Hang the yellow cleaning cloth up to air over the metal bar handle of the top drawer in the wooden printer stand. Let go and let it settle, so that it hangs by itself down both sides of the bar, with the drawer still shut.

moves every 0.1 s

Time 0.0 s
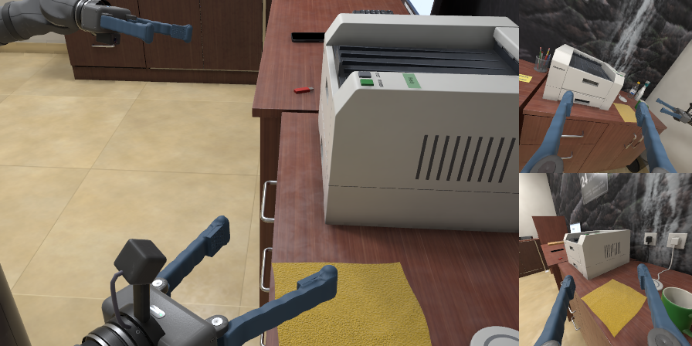C533 R505586346566507575575490435124e380585283 L460572481592507460464472411124e318582502

L500500500500500500460
L503502494501501501460
L508506485503503502460
L516511472506506504500
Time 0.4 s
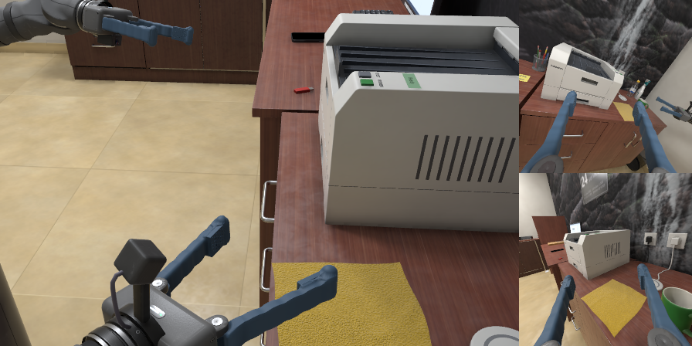C533 R505586346566507575575490435124e380585283 L462573478591509459462473411100e320582503

L522517459509509506460
L527520450512511508469
L530523444513512508500
L532524442514512509500
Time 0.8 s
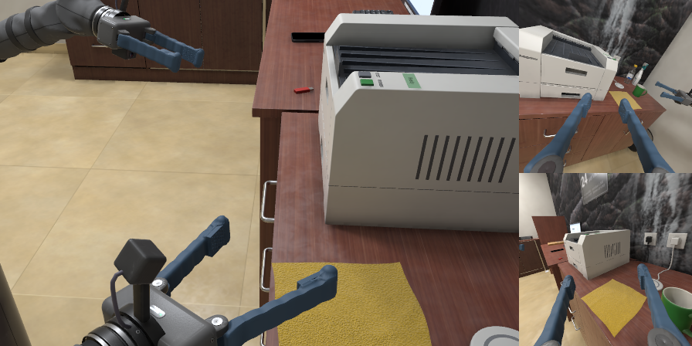C533 R505586346566507575575490435124e380585283 L471580462584521450454481414056e334588509

L533525440515512509500
L533525440515513510500
L533525440515513510500
L533525440514513510500
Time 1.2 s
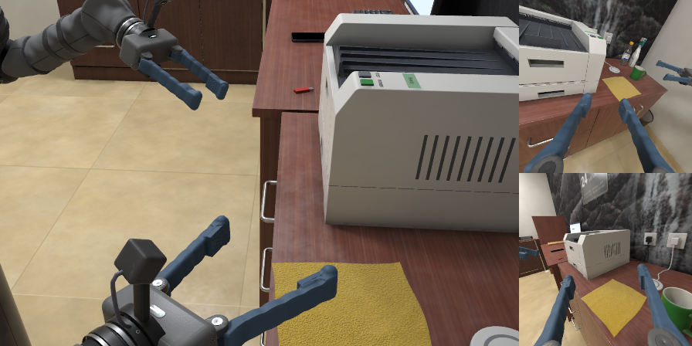C533 R505586346566507575575490435124e380585283 L482588442574538444443489418056e360596510

L533525440514513510500e588509487
L532525439514513510500e587504481
L532525439515513509500e586498477
L532525439515514509500e586489479
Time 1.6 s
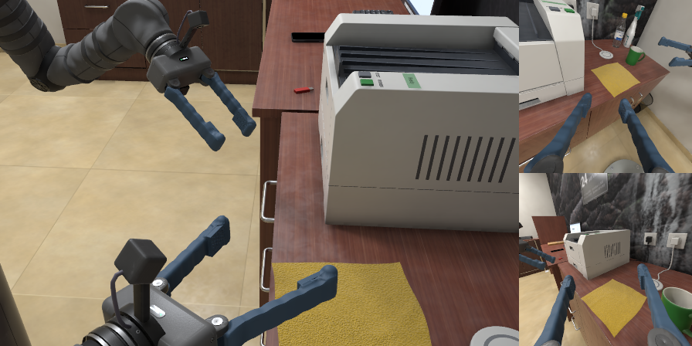C533 R505586346566507575575490435124e380585283 L492597422561554442433495426056e388598505

L532526440514514509500e586481479
L531527442514513509500e583473481
L530529445513512509500e580465483
L527531450512511508500e573461483
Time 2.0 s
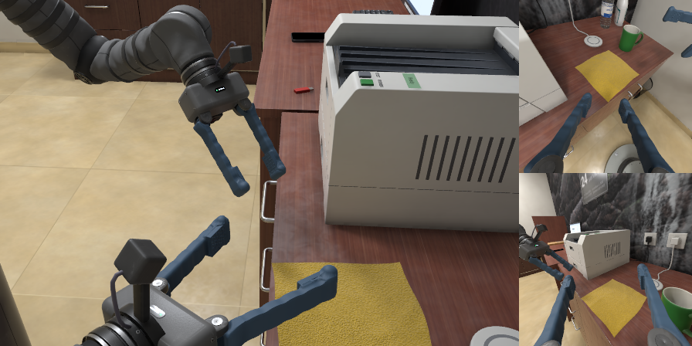C533 R505586346566507575575490435124e380585283 L503606403546568443423499436056e415591498

L525533456511511508500e564461481
L521531465509509506500e552465480
L517526474507507505500e538474480
L511518483505504503500
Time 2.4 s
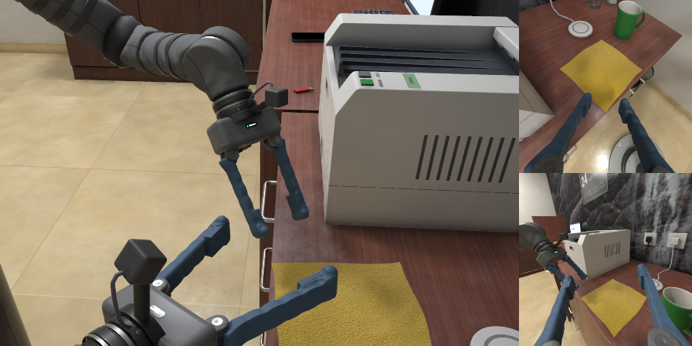C533 R505586346566507575575490435124e380585283 L510616392536577447417500444056e434580492

L506509490
hold
hold
hold
L503509494
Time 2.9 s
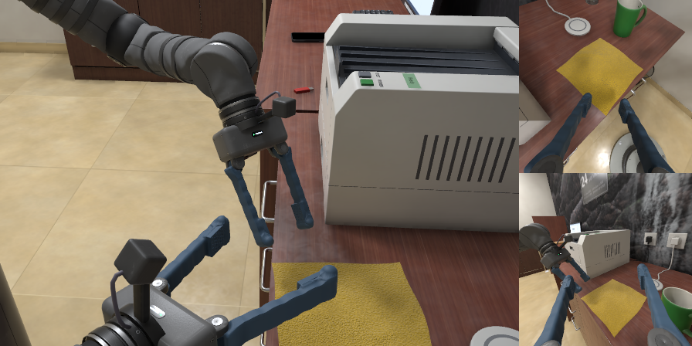C533 R505586346566507575575490435124e380585283 L511617390535578448417500444056e437578489

L506517488
L509526482
L511529481
L509527485
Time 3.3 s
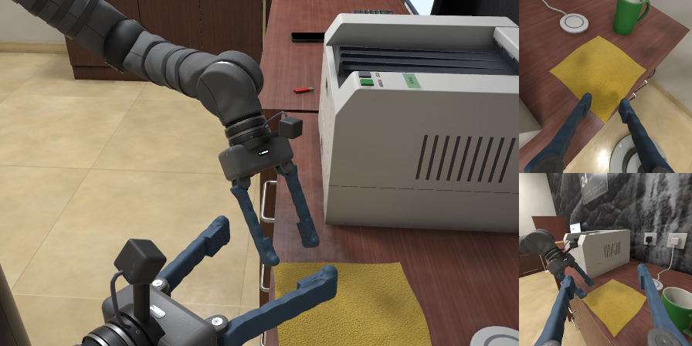C533 R505586346566507575575490435124e380585283 L513624385535578448417500445056e437580483

L506522490
L503517495
L501514498
L500510499
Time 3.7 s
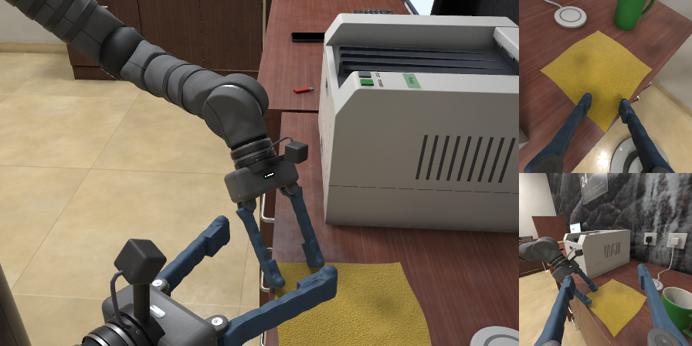C533 R505586346566507575575490435124e380585283 L515630383535578448417500445056e436581479

L500506500
hold
hold
L500505500500500501490
L500505500500500501490
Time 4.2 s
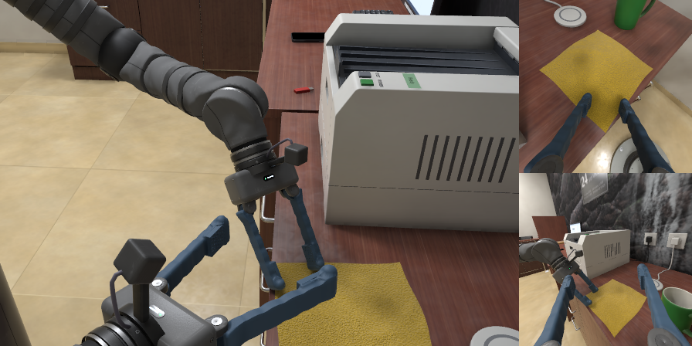C533 R505586346566507575575490435124e380585283 L515631382535578448417500445056e436582479

L500505500500500500490
hold
L499505501500500500490
L499505501501500501490
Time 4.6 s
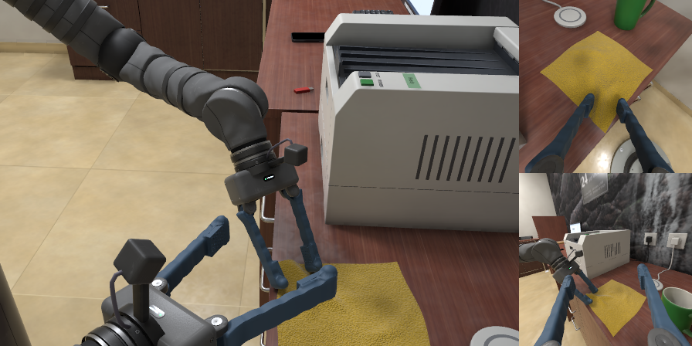C533 R505586346566507575575490435124e380585283 L515631382535577447417500445046e436582479

L499505501501500501490
L499505501501500501490
L499504501500499501490
L499504501500499500490
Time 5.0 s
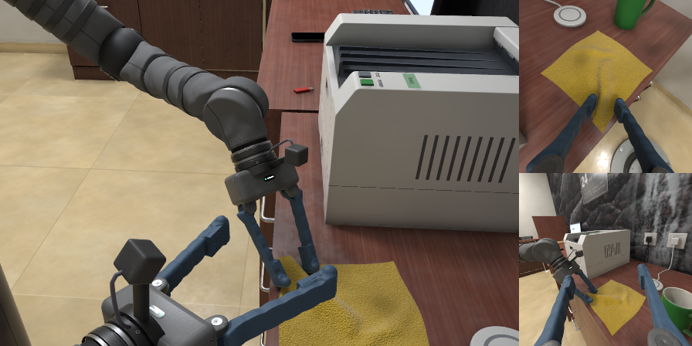C533 R505586346566507575575490435124e380585283 L515631382535578448417500445036e436581479

L499504501500500500490
L500504501500500500490
L500504501500500501490
L500504501500500501490
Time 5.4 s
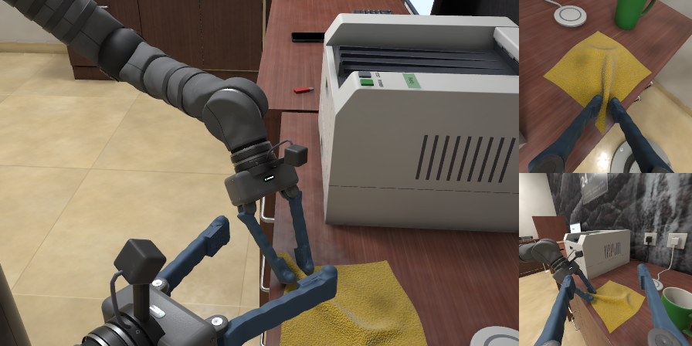C533 R505586346566507575575490435124e380585283 L515631383535578448417500445016e436582479

L499503500500500501492
L499503500501500500492
L499502500501500500495
hold
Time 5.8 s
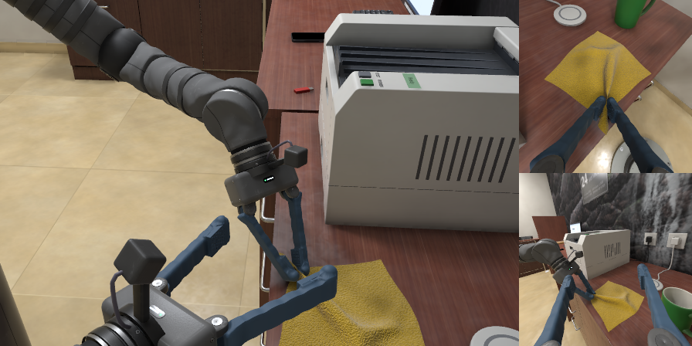C533 R505586346566507575575490435124e380585283 L515631383535578448417501445002e436582479

hold
hold
hold
hold
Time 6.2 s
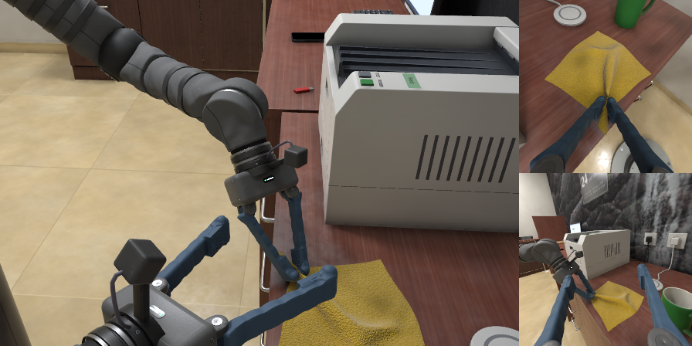C533 R505586346566507575575490435124e380585283 L515631383535578448417501445002e436582479

hold
hold
hold
L494494504500498501500e500497509
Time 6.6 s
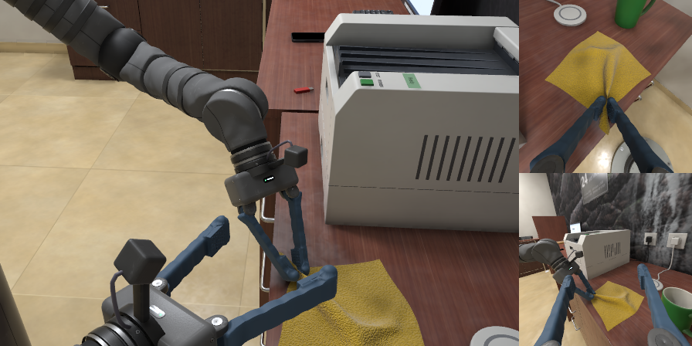C533 R505586346566507575575490435124e380585283 L515631383535578448417501445002e436582479

L488485508500496501500e502493519
L482475513500494501500e501491527
L478468516501493501500e504486531
L475466519501493501500e505481534
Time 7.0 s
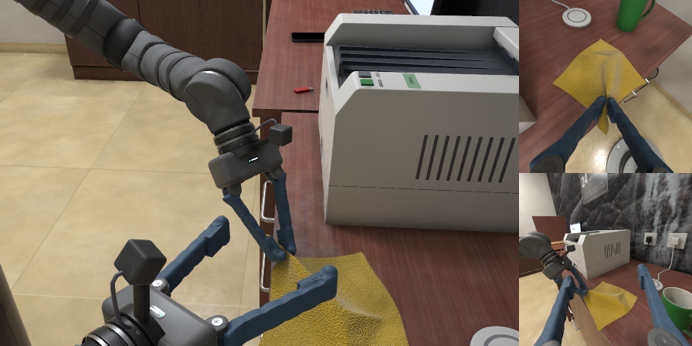C533 R505586346566507575576490435124e380585283 L509624387538578451421500439002e436579486

L472466522502494502500
L469468526502494502500
L465468529502495502500
L463470534502495502500
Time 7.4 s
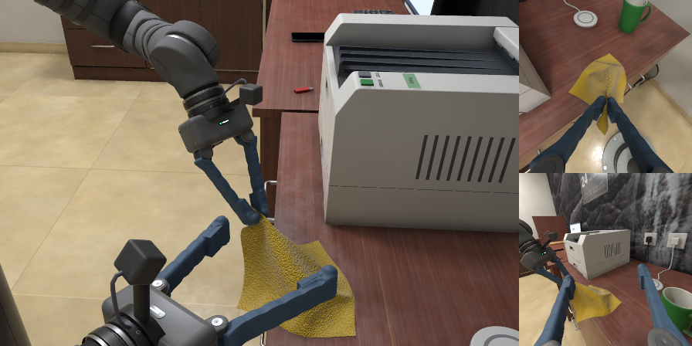C533 R505586346565507575576490435124e380585283 L499613395540580455425501434002e437574497

L462472539502495503500
L465477546502493503500
L470480552501491503500
L478486558500488503500
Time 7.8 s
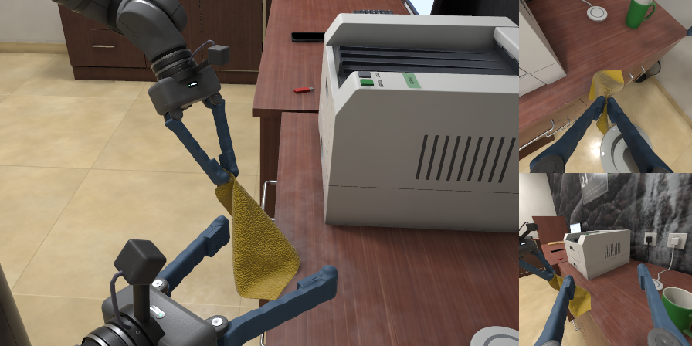C533 R505586346565507575576490435124e380585283 L488605411542581460431500428002e432569511

L485491562500485504500e471484546
L491495565499482504500e468483545
L494497567499481503500
L495498568498480503500
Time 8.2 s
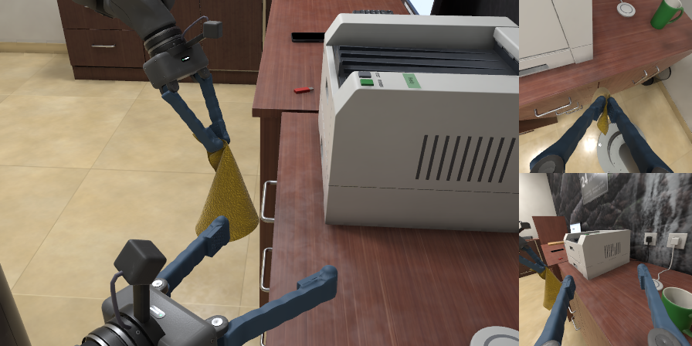C533 R505586346565507575576490435124e380585283 L484603432546582467447496416002e421565526

L496498567497479503500
L497498565493475504500
L499499562488470505500
L500499555482467505500
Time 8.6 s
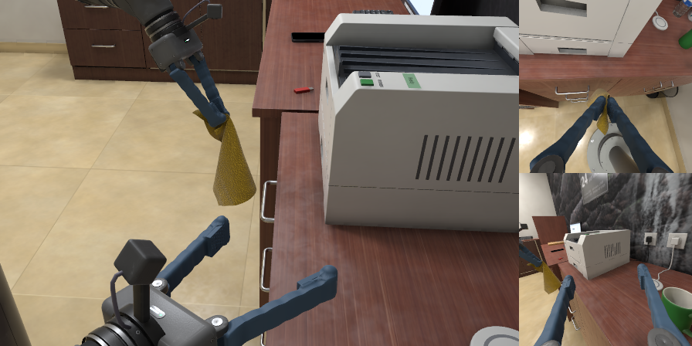C533 R505586346565507575576490435124e380585283 L484603453551582473474485405002e406561538

L500499547479465505500
L501499541477465504500
L502499537476465504500
L504500535475465504500
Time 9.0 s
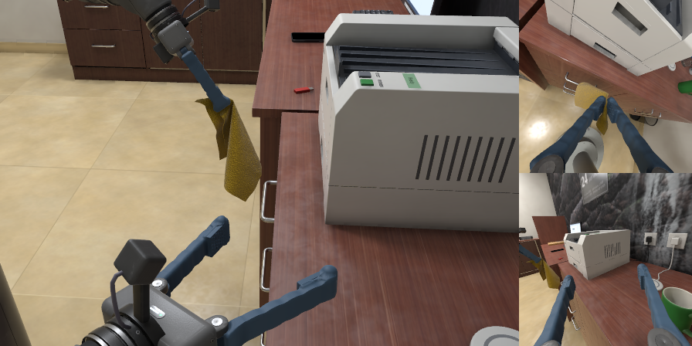C533 R505586346565507575576490435124e380585283 L484602467557578473513460409002e391560544

L507501533475465504500
L514502529475466505500
L521504524476468505500
L529505515480473505500e505521487
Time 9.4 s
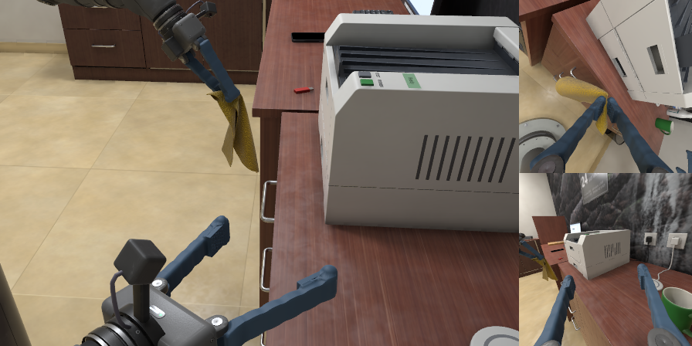C533 R505586346566507575575490435124e380585283 L489603476562574474546439436002e383563544

L534507508484478504500e516524483
L538507500487483504500
L538508497489486503500
L534507495491489503500
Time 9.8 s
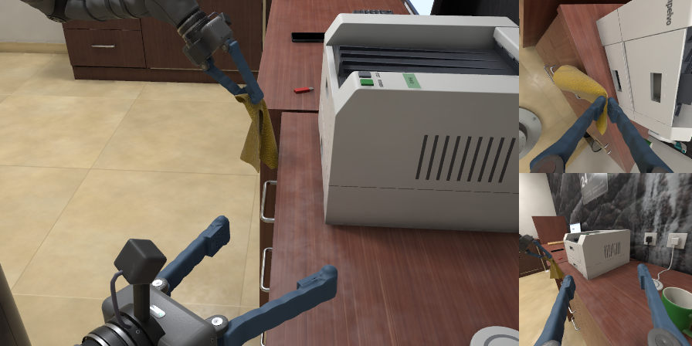C533 R505586346566507575575490435124e380585283 L501605476564573476560433456002e389570538

L528506495494492502500
L519503497496495502500
hold
hold
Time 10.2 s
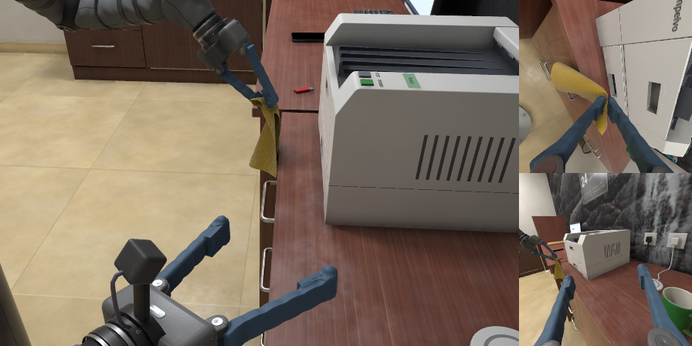C533 R505586346566507575575490435124e380585283 L507606475563573476564433463002e395574533

hold
hold
hold
hold
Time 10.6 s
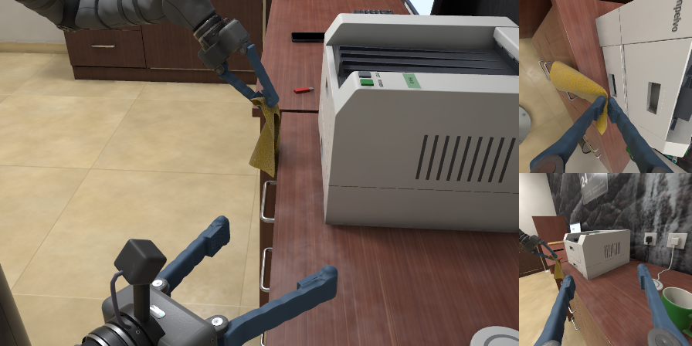C533 R505586346566507575575490435124e380585283 L507606475563573476564433463002e395574533

hold
hold
hold
hold
hold
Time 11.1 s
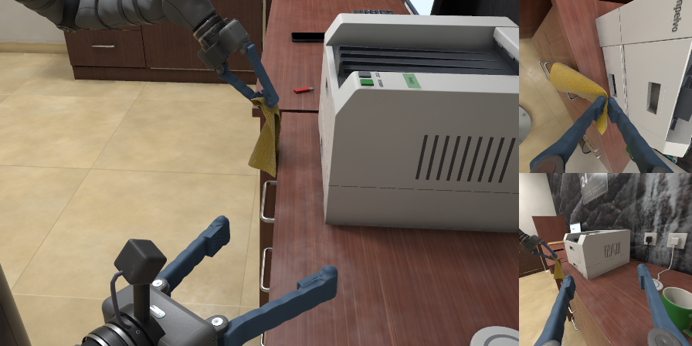C533 R505586346566507575575490435124e380585283 L507606475563573476564433463002e395574533

hold
hold
hold
hold
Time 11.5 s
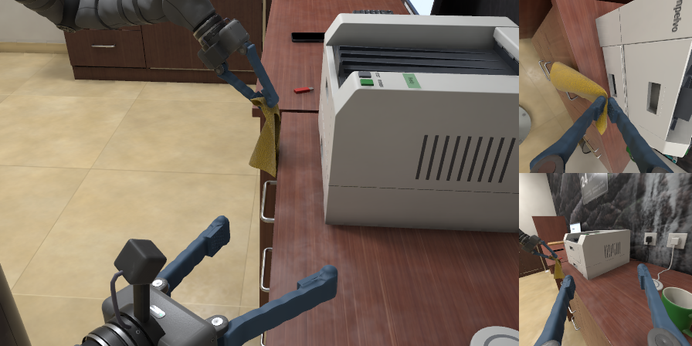C533 R505586346566507575575490435124e380585283 L507606475563573476564433463002e395574533

hold
hold
hold
hold
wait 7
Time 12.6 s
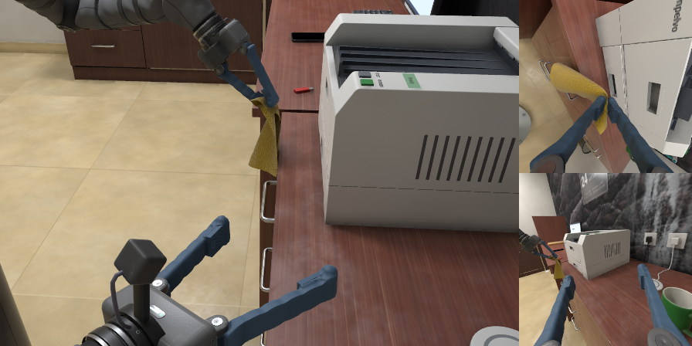C533 R505586346566507575575490435124e380585283 L507606475563573476564433463002e395574533

hold
hold
hold
hold
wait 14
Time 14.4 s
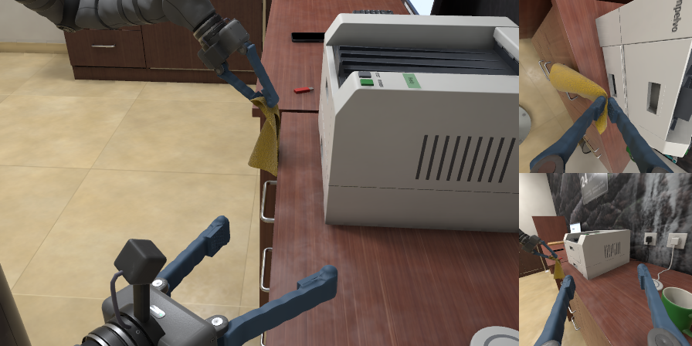C533 R505586346566507575575490435124e380585283 L507606475563573476564433463002e395574533

hold
hold
hold
hold
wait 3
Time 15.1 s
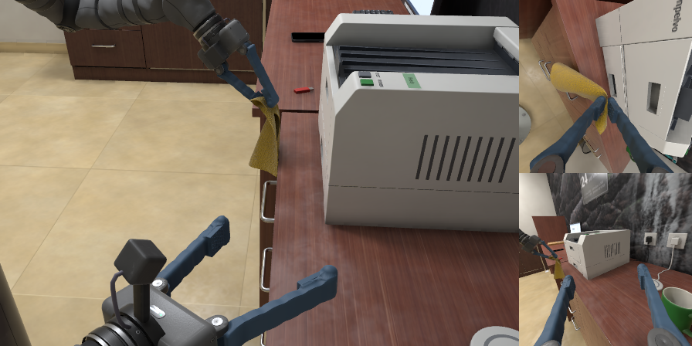C533 R505586346566507575575490435124e380585283 L507606475563573476564433463002e395574533

hold
hold
hold
hold
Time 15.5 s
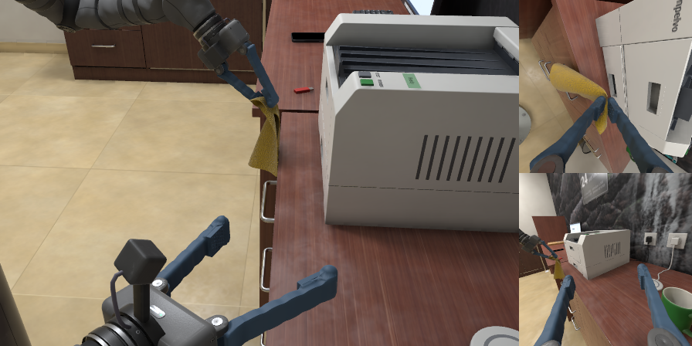C533 R505586346566507575575490435124e380585283 L507606475563573476564433463002e395574533

hold
hold
hold
hold
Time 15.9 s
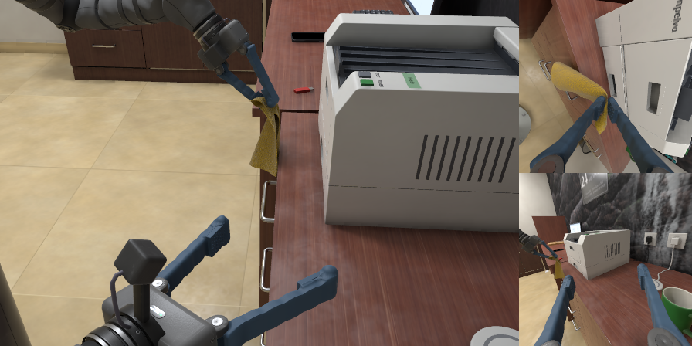C533 R505586346566507575575490435124e380585283 L507606475563573476564433463002e395574533

hold
hold
hold
hold
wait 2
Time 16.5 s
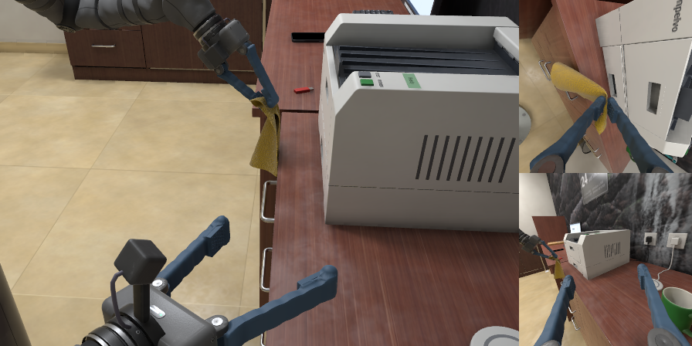C533 R505586346566507575575490435124e380585283 L507606475564573476564432463002e395574533

hold
hold
hold
hold
